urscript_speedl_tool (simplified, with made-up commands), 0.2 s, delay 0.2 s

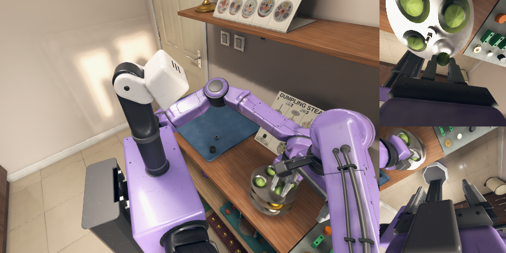R 233 465 249, 0 100 0, 32 0 -95, 94. L 255 669 390, -18 97 -15, 66 1 -75, 30. Base. Camera 863, -7 66 75, 99 10 0

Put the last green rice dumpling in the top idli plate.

right: speedl(in_tool([0.000, 0.000, 0.000, 0.00, 0.00, 0.00]), a=5)
right: rq_move(0)
left: speedl(in_tool([0.002, -0.003, 0.018, 0.00, 0.00, 0.00]), a=5)
left: rq_move(178)
set_base([0.000, 0.000, 0.00])
